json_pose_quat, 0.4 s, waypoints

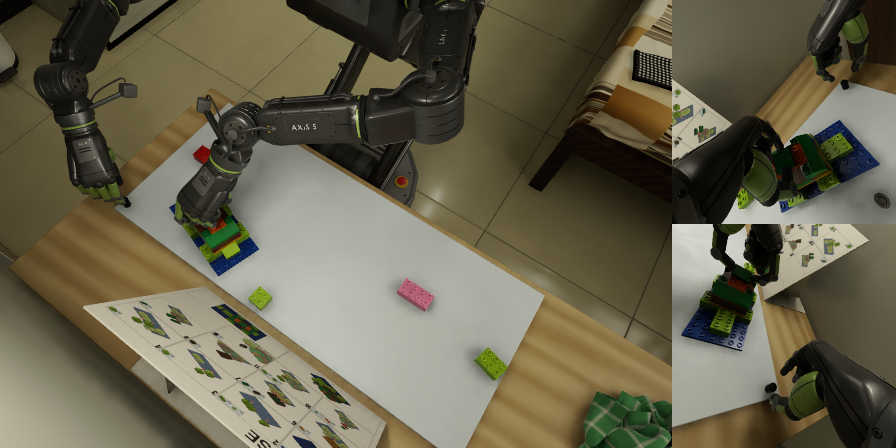R 644 -139 62, 0 0 -100, 61 79 0, 19, tips 15 23 124, 15 70 126, 6 44 74, -10 40 66, -22 39 59. L 588 57 88, 0 1 -100, -96 26 0, 16, tips 17 -25 107, 17 -67 108, 6 -44 63, -10 -42 56, -22 -41 51. Base. Camera 808 480 877, -39 -25 -89, -58 81 3
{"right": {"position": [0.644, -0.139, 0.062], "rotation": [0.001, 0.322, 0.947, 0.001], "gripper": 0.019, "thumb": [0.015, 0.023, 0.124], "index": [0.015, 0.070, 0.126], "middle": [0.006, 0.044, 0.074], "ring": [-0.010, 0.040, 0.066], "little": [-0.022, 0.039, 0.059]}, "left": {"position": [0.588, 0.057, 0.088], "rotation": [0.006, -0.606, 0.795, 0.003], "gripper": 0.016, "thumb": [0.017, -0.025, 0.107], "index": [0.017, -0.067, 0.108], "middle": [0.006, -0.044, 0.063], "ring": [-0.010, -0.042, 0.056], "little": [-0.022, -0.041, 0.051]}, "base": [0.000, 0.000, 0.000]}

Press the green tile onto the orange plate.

{"right": {"gripper": 0.018, "middle": [0.005, 0.044, 0.074], "little": [-0.021, 0.039, 0.060]}, "left": {"position": [0.587, 0.057, 0.078], "rotation": [0.005, -0.606, 0.796, 0.004], "gripper": 0.000, "thumb": [0.017, -0.041, 0.099], "index": [0.020, -0.050, 0.100], "ring": [-0.011, -0.042, 0.056], "little": [-0.021, -0.041, 0.052]}}
